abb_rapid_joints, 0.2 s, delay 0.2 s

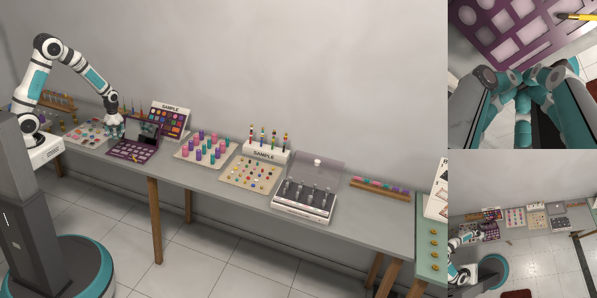R joints 19 26 120 0 34 157, 482 -147 126, 0 0 -100, -100 -5 0, 12, tips 0 -14 147, 14 -5 147, 8 12 147, -8 12 147, -14 -5 147. Torso joints 722. Base. Camera -910 -1374 1219, 78 32 -55, 40 -92 4
MoveAbsJ [19.3,25.6,120.2,0.1,34.4,157.5], vmax, fine, tool0;
g_MoveTo 12.1;
Set_thumb [0.0,-13.5,146.9];
Set_index [13.6,-4.8,147.1];
Set_middle [8.0,12.0,147.0];
Set_ring [-7.8,11.9,146.9];
Set_little [-13.5,-4.9,147.2];
Set_torso [721.9];
Set_base [0.0,0.0,0.0];

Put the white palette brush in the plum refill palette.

MoveAbsJ [19.2,30.0,122.6,0.5,27.3,158.0], vmax, fine, tool0;
g_MoveTo 0.0;
Set_thumb [0.0,-13.4,146.8];
Set_index [6.6,14.2,139.1];
Set_middle [4.9,-8.9,135.0];
Set_ring [-5.8,-9.1,135.0];
Set_little [-5.6,14.1,138.3];
Set_base [0.0,-0.2,0.0];
